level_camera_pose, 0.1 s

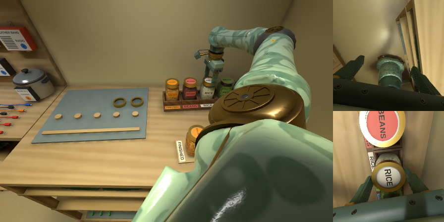R 230 430 671, 0 100 -1, -20 1 98, 73. L -527 393 57, 3 100 -2, 51 0 86, 110. Base. Head -59 45. Camera 579, 0 70 71, 100 0 0
R557607418500600499480501598073 L368598264503600498551500586110 B500500500 E500500

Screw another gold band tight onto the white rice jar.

R558608418501600499528501596065
